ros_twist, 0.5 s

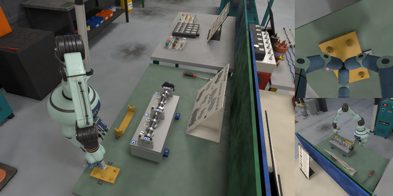R 297 -365 49, -1 0 -100, 77 64 -1, 5, tips 0 -11 132, 9 5 132, -8 5 131. Base. Camera 714 -770 945, -26 70 -66, 94 33 -2

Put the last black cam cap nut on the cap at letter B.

twist: {linear: {x: 0.094, y: 0.190, z: 0.116}, angular: {x: 0.00, y: 0.00, z: 1.18}}
gripper: {position: 0.000}
thumb: {thumb_x: 0.000, thumb_y: 0.000, thumb_z: 0.000}
index: {index_x: 0.000, index_y: 0.000, index_z: 0.000}
middle: {middle_x: 0.000, middle_y: 0.000, middle_z: 0.000}
cmd_vel: {linear: {x: 0.000, y: 0.000}, angular: {z: 0.000}}
